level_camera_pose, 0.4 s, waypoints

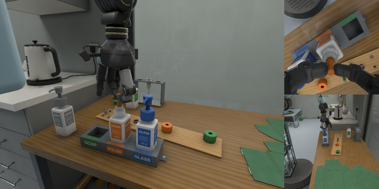R -72 156 415, -3 100 4, -56 -5 83, 7, tips 0 -18 157, 30 99 175, 0 12 160, -30 95 176. Base. Camera 339, 0 32 95, 100 0 0
R482539354497600504444495583007t500500500i500500500m500500500r500500500 B500500500

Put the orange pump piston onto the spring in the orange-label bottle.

R482541354497600504444495583000t500505498m500491496
